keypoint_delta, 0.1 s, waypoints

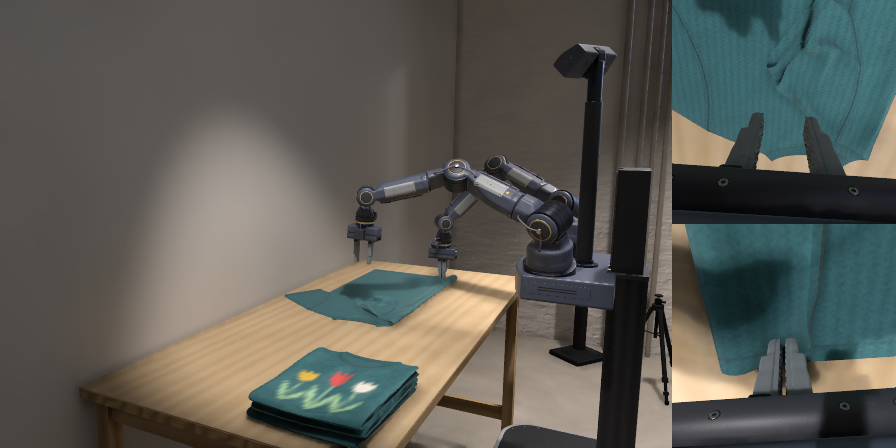R 444 585 2322, 0 100 0, -88 0 47, 3. L 93 432 1937, -5 100 2, 88 5 -47, 36. Base. Camera 604, 0 16 99, 100 0 0

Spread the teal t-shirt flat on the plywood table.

R495499503503500498495500502 L500500500 B501500500
